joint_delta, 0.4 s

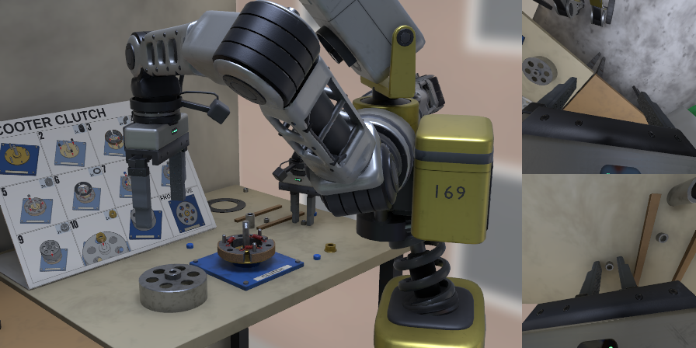R joints 101 101 -123 106 -99 70 -68, 282 -507 16, 0 -1 -100, 97 -26 0, 29. L joints -13 129 34 123 -50 82 -133, 319 248 296, 0 0 -100, 0 100 0, 110. Torso joints 433. Base. Camera -77 1138 618, 26 -92 -28, -96 -27 -1

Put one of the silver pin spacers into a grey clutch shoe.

R499501501502499499501471 B500500500
